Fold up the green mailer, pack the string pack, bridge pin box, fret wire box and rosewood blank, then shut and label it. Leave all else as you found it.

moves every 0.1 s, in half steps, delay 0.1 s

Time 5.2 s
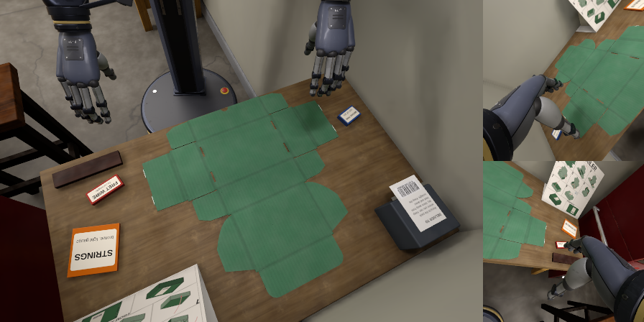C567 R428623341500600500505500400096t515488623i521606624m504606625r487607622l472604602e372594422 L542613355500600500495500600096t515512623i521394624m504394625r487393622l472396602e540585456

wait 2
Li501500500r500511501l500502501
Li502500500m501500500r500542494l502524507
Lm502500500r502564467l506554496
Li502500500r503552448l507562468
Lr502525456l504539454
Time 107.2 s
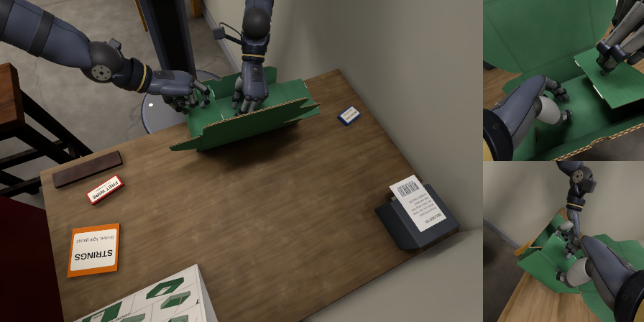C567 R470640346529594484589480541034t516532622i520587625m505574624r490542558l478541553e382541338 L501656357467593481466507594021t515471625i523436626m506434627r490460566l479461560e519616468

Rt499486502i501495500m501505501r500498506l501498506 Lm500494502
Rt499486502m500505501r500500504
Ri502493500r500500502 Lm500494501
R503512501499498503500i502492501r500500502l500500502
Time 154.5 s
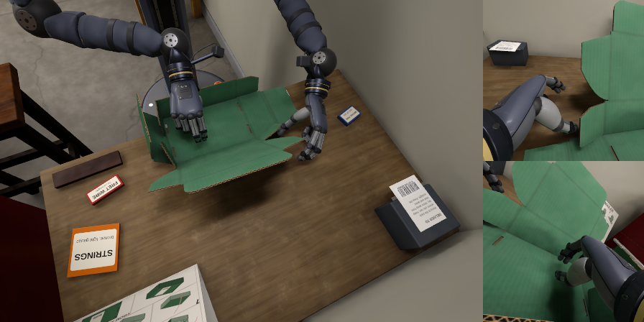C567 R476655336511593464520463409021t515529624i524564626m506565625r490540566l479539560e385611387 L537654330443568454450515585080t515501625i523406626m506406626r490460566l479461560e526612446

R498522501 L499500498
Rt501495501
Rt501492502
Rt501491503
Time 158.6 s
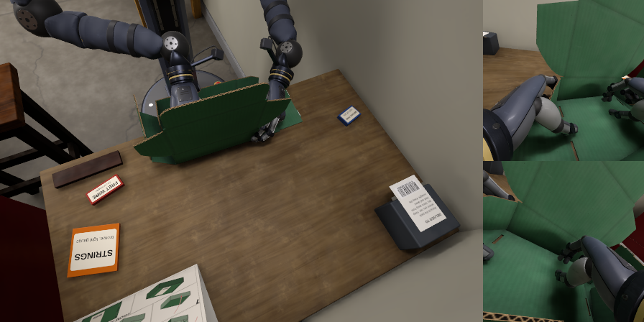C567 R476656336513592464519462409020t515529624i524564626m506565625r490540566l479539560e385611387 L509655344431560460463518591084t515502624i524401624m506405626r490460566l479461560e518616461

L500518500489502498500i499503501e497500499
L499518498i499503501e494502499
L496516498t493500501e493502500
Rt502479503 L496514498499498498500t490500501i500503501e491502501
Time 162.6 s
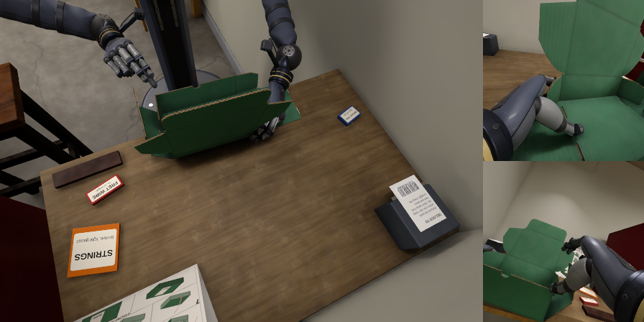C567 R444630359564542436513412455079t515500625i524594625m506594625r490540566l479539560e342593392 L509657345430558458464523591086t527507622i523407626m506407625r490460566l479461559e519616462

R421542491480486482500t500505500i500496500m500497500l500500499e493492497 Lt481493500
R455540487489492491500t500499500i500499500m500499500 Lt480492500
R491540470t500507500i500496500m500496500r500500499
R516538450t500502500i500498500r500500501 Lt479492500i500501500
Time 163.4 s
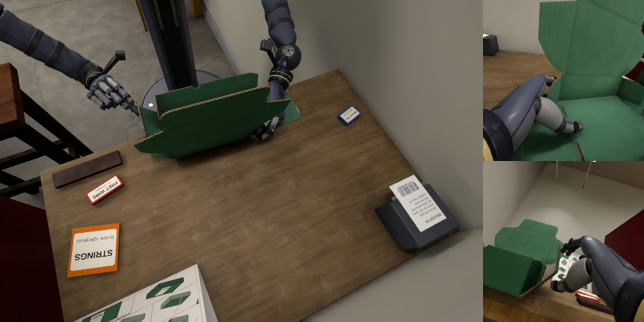C567 R434642345574527438507405468068t515505625i524588625m506589625r490540566l478539559e345594388 L509657345430558458464523590081t527503623i524407625m506407625r490460566l479460559e519616462

R524500454504500502500i500501500 Lt478492500i500501500
R522498458502500503500e512498479 Lt477491500i500501500l500501501
R513500474 Li500500499
Lt476490500i500499500
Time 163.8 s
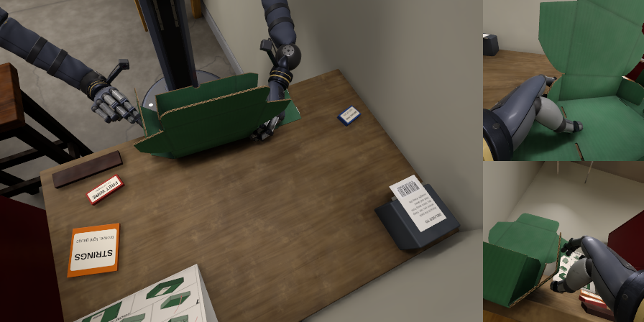C567 R439642337573528438508406467070t515504625i524589625m506589625r490540566l478539559e349595385 L509657345430558458464523590081t526503624i524408625m506407625r490460566l479461560e519616462

Lt476489499
hold
Lt475489499
Lt475488499i500501500
R501504494 Lt474488499l500500499
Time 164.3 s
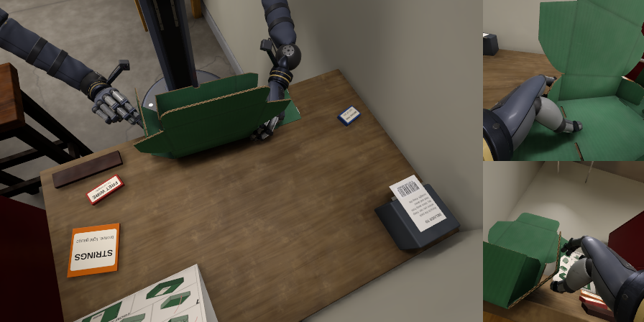C567 R439642337573529438509406467070t515504625i524589625m506589625r490540566l478539559e349595384 L509657345430558458464523591081t525502624i524406625m506407625r490460567l479461560e519616462

R503504493
Lt473487499
Li501501500
Lt472486499
hold
R501502497 Lt484491500i500503500m500502500
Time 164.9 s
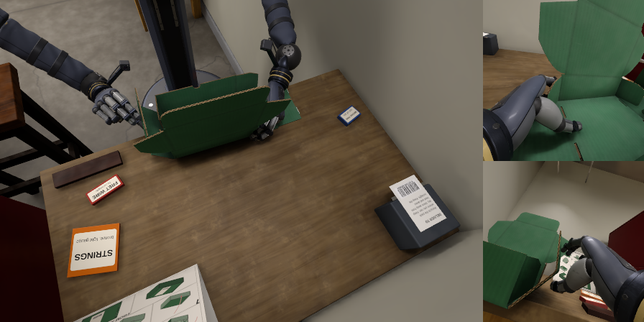C567 R439642336573529438509406467070t515504625i524589625m506589625r490540566l478539559e349595384 L509657346430557458464522591080t525502624i524406625m506407625r490460567l479461559e519616462

R499502503 L498518497t489488501i500506501m500504500r500499498l500500499
R498502508502502499500 L497518499t491478501i499510501m500509500r500500497l501500497
R500500510 L496516501t492467499i499515501m500513499r500500497
R499500513502502499500 L494516502t492464496i499516500m500514498r500500497
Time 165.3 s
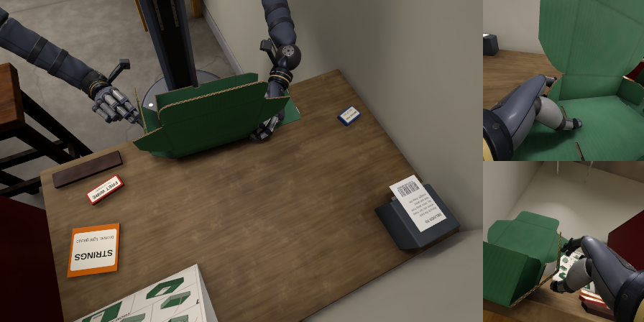C567 R439642338573529438508406466070t515504625i524589625m506589625r490540566l478539559e349595385 L509658345431558458464523590064t526492625i523412626m506413625r490460564l479461558e519616462

R499500513 L493514505t492481497i500510500m500507499r500500497l500500498
R500500510500502500500 L493512507t495489496i500516497m500512498r500500497l500500498
R499500506 Lt497500500i500513498m500509500r500500497l500500498
L496510505501500502500t497504501i500510499r500500497l500499498
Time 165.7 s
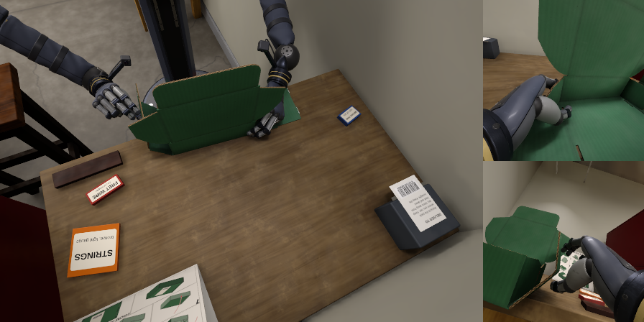C567 R438642340572529437507406466070t515504625i524589625m506589625r490540566l478539559e348595386 L509658345433559456464526590023t518464621i524425625m506426624r490460561l480461555e518616463

Lt498507502i500506500r500499497l500499498
Lt497508503i500504500m500501501
Lt497510503i500503500m500500501r500498499l499499499
Lt497510503r499498501l499500501
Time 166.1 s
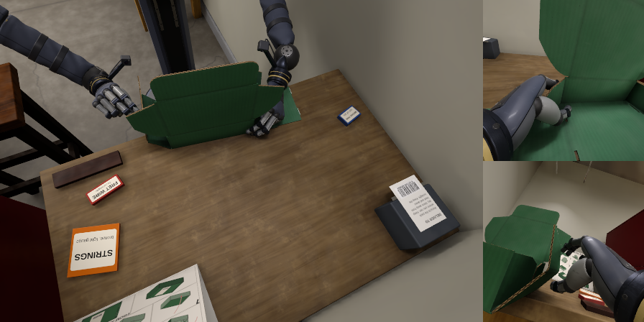C567 R438642340572529437507406466070t515504625i524589625m506589625r490540566l478539559e348595386 L509658345433559456464526590020t518464622i524428626m506430625r491460558l479460553e518616463

R501498502 Lt497512502i499502499m500499500r499499502l500500502
R501498504 Lr500500503l500501503
Li500501500m500499500r500501503l500501503
Lt496510502r500501503l500501503
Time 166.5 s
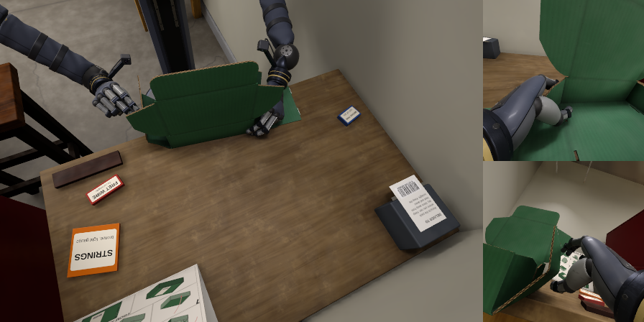C567 R438641341572529437507406466070t515504625i524589625m506589625r490540566l478539559e348595386 L509658346433559456464526590023t519467622i524428625m506429625r490459560l479460554e518616463

Ll500500503
Rt500498500i500502500m500503500 Lt496510502r500500502
R502500496t500497500i500503500 L498512501501500502500
R501502494m500503500 L501512497501498502500m500499500
R501502494 L501512494501496502500r500500501l500500502
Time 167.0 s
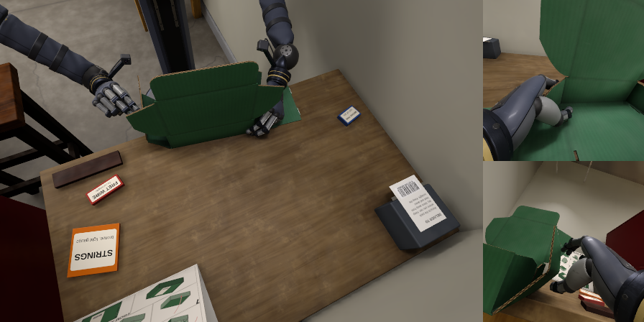C567 R438641341572528437507406466074t515502625i524591625m506591625r490540566l478539559e348595386 L509658345433559455463526589025t520468622i524428626m506429625r490459564l479461557e518616463

R501502494499500498500 L502512492501496502500
R502502492 L502512489501496502500t495511502i500498500m500498500
R502502492 L502514489501494502500t494522502i500484500m500484500e503500493
R502502492498502501500 L502514489501494502500t494516502i500488500m500488501r500500502l499500502e507498495
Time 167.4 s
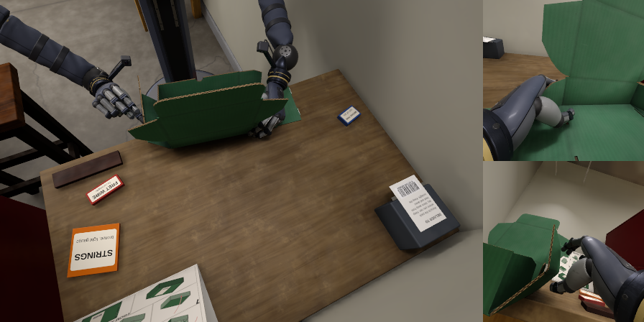C567 R438641340572527437506406466076t515502625i524592625m506592625r490540566l478539559e349595386 L510658344434559453460526588032t522475623i524427626m507427625r490459565l480461558e517616462

R502502492 L500514490500496500500t492511500i500495499m500495500e504498495
R500502493 L499516491502496499500t490518500i500495499m500495500
Lt489520500
Lt487521500l500500501
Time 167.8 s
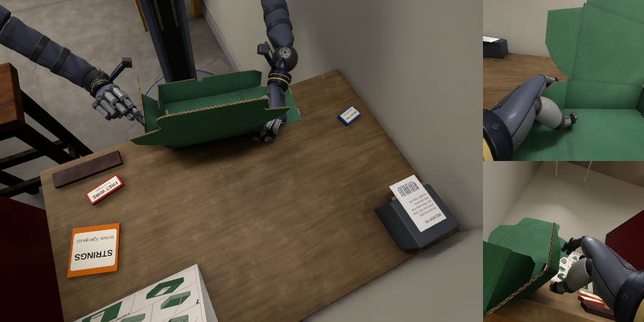C567 R439642339572527436506406467076t515502625i524592625m506592625r490540566l478539559e349595386 L512658342436559450456525586053t524484624i524416625m507415626r490459566l479461560e520616461

R501502497 Lt486521499
Lt485521498l501500500
Lt484522497l500500499
L499500498500500500500t482521497
